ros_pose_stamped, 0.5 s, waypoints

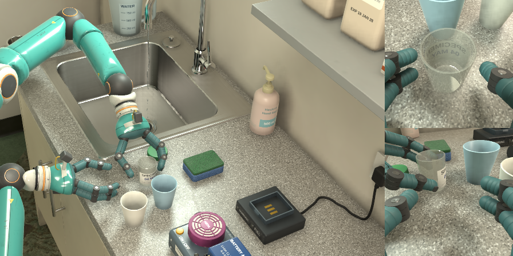R 423 129 972, 82 52 -21, 54 -84 1, 65, tips 0 -42 145, 12 41 147, -12 41 147. L 487 215 950, 54 -65 -53, -77 -64 -1, 66, tips 0 42 146, 12 -40 147, -12 -41 147. Camera 859 -858 2015, -18 75 -63, 96 27 5
right_pose: {position: {x: 0.4233, y: 0.1293, z: 0.9716}, orientation: {x: -0.746, y: -0.221, z: -0.604, w: 0.172}}
right_gripper: {position: 0.0654}
right_thumb: {thumb_x: 0.0000, thumb_y: -0.0417, thumb_z: 0.1452}
right_index: {index_x: 0.0115, index_y: 0.0407, index_z: 0.1468}
right_middle: {middle_x: -0.0115, middle_y: 0.0409, middle_z: 0.1466}
left_pose: {position: {x: 0.4873, y: 0.2146, z: 0.9496}, orientation: {x: 0.793, y: -0.373, z: 0.438, w: 0.202}}
left_gripper: {position: 0.0655}
left_thumb: {thumb_x: 0.0000, thumb_y: 0.0418, thumb_z: 0.1457}
left_index: {index_x: 0.0115, index_y: -0.0404, index_z: 0.1468}
left_middle: {middle_x: -0.0115, middle_y: -0.0413, middle_z: 0.1468}

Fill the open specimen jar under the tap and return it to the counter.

right_pose: {position: {x: 0.4231, y: 0.1295, z: 0.9737}, orientation: {x: -0.745, y: -0.221, z: -0.605, w: 0.173}}
right_gripper: {position: 0.0658}
right_thumb: {thumb_x: 0.0000, thumb_y: -0.0420, thumb_z: 0.1452}
right_index: {index_x: 0.0115, index_y: 0.0412, index_z: 0.1468}
right_middle: {middle_x: -0.0115, middle_y: 0.0414, middle_z: 0.1467}
left_pose: {position: {x: 0.4877, y: 0.2134, z: 0.9506}, orientation: {x: 0.792, y: -0.373, z: 0.439, w: 0.201}}
left_gripper: {position: 0.0658}
left_thumb: {thumb_x: 0.0000, thumb_y: 0.0417, thumb_z: 0.1458}
left_index: {index_x: 0.0115, index_y: -0.0407, index_z: 0.1469}
left_middle: {middle_x: -0.0115, middle_y: -0.0410, middle_z: 0.1468}
